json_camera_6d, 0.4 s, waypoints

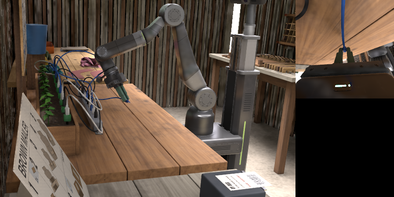R -105 -1 1646, 47 88 -5, 45 -19 87, 12. Base. Camera 1275, 5 -97 -25
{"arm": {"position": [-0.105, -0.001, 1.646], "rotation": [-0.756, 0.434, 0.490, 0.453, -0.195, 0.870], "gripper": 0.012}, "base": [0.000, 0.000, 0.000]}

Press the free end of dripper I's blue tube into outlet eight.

{"arm": {"position": [-0.117, -0.059, 1.687], "rotation": [-0.978, 0.132, 0.160, 0.127, -0.231, 0.965], "gripper": 0.000}, "base": [0.000, 0.000, 0.000]}
